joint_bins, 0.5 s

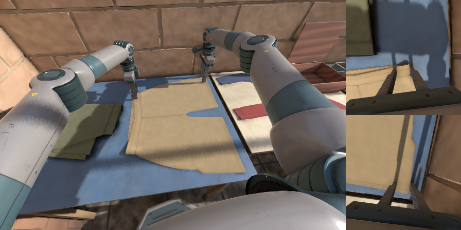R joints 89 31 -111 33 -72 78 -79, 790 -463 17, 0 0 -100, 98 -19 0, 47. L joints 85 -5 -95 33 91 -83 -63, 778 -18 18, 0 0 -100, 98 -20 0, 47. Torso joints 646. Base. Head -19 50. Camera 130 -27 565, 60 -21 -77, -32 -95 0

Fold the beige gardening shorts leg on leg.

125 127 129 125 128 127 126 93 126 127 128 126 127 129 127 94 128 128 128 128 128 128
